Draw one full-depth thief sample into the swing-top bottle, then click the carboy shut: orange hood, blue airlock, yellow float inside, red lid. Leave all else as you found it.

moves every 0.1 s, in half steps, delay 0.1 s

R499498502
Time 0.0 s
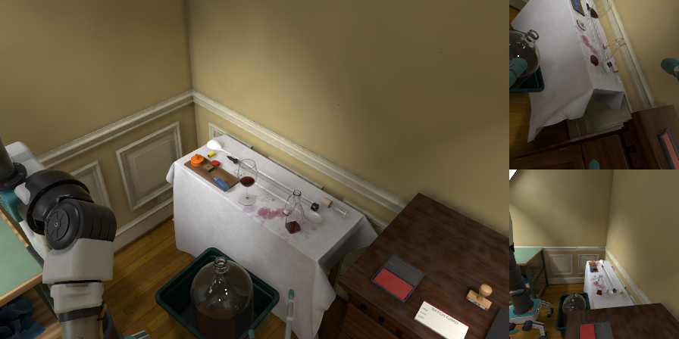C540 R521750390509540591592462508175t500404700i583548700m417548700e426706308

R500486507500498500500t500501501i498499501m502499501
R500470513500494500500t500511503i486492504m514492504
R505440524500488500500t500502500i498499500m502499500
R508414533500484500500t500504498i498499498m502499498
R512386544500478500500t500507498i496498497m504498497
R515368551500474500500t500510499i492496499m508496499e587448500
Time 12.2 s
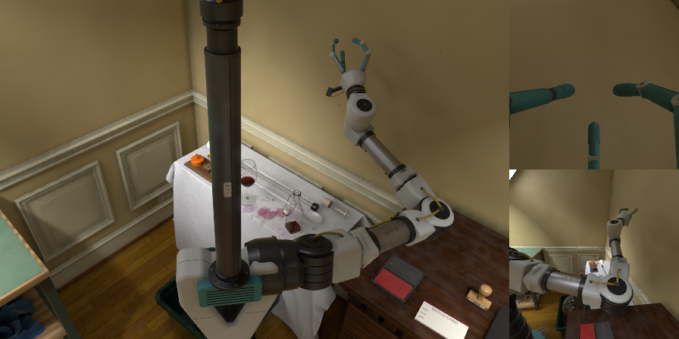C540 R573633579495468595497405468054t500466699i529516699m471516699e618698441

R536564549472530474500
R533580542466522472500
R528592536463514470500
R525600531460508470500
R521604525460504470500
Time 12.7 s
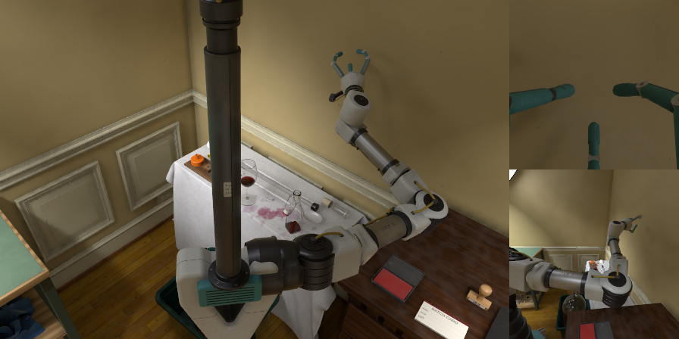C540 R581650589508488599475404491054t500466699i529516699m471516699e615696446

R517606520461498471500e506486492
R512606514463492470500
R510604507464486468500
R504602501467482468500
R501602496468478469500
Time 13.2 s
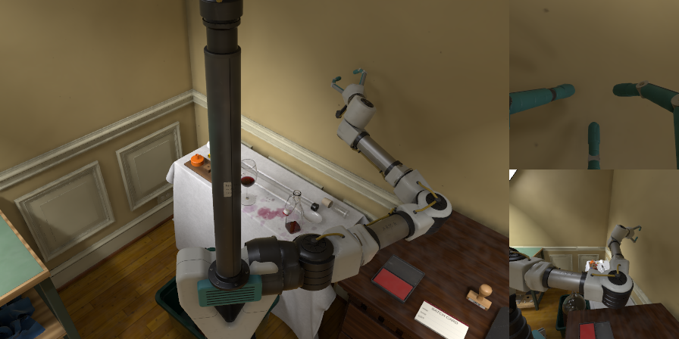C540 R584674593505514599455412515054t500466699i529516699m471516699e616694443

R497598490470474470500
R495594486470470473500
R494590481473468473500
R494586478475466474500
R495584474477464473500
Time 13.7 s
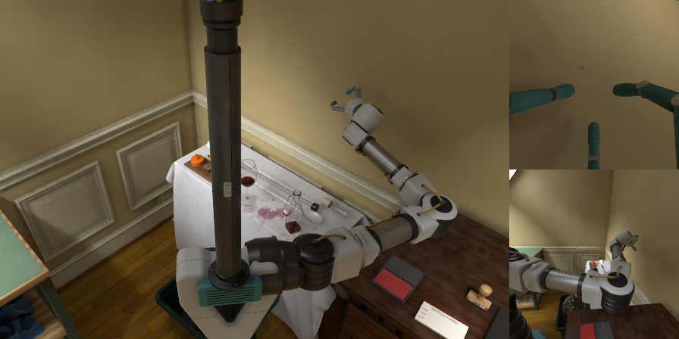C540 R583696591491535593435427521054t500466699i529516699m471516699e618693439

R495580469480462473500
R496576465482460474500
R497572460485460474500
R497566458486458475500
R496564455488456476500
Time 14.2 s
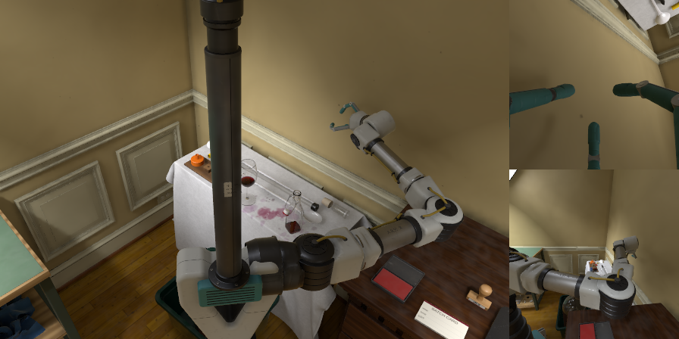C540 R582713584475550583419442510054t500466699i529516699m471516699e620692436

R497560453489456477500
R496560452490454480500
R494562451491454481500
R494566451491454481500
R493576452493454480500e498500506
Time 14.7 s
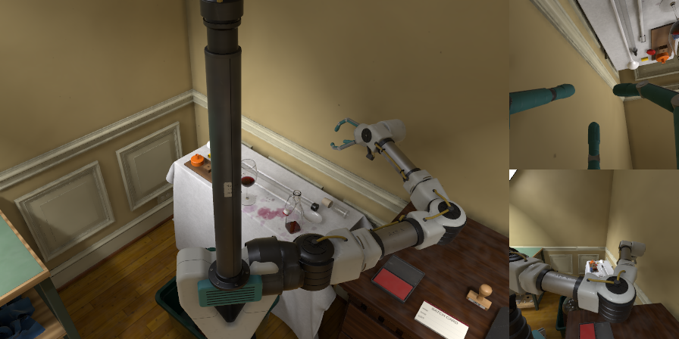C540 R580728574459560568412455487054t500466699i529516699m471516699e621692433

R493586455493456480500
R493592460493462482500
R492592467493468485500
R493592475496476489500
R493590482496482492500
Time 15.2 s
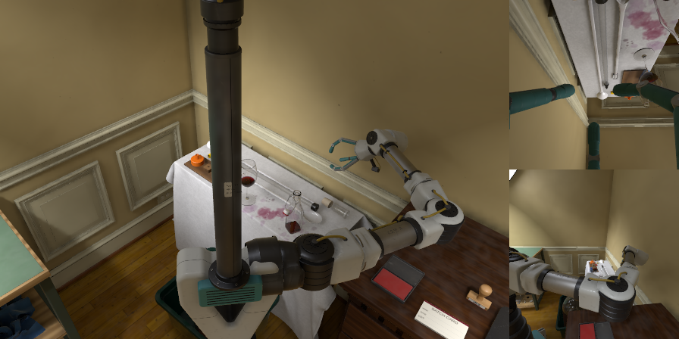C540 R579746565450569552414464464054t500466699i529516699m471516699e621693434

R494592488496488495500
R495592494
R494592498500496497500
R493592500
R494592501e486520522
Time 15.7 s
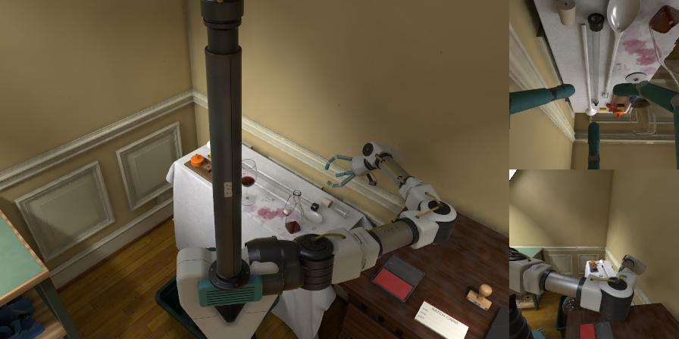C540 R578766564448571547416466458054t500466699i529516699m471516699e619697438

R493594500e484522525
R494592501e483524527
R494592501e480532530
R494592501e479536529
R494590501e477538528
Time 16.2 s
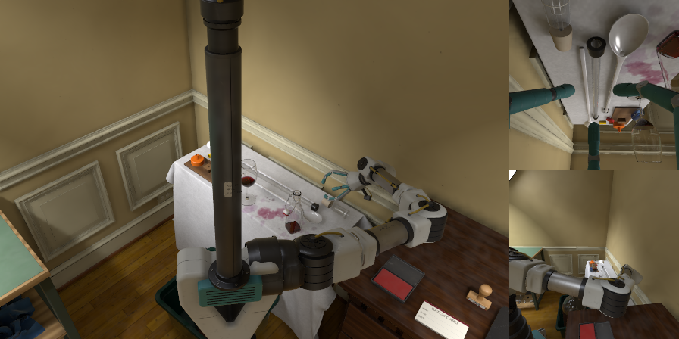C540 R577786564448571547416466458054t500466699i529516699m471516699e616701442

R496580499e477536528
R496562499
R496540499
hold
hold
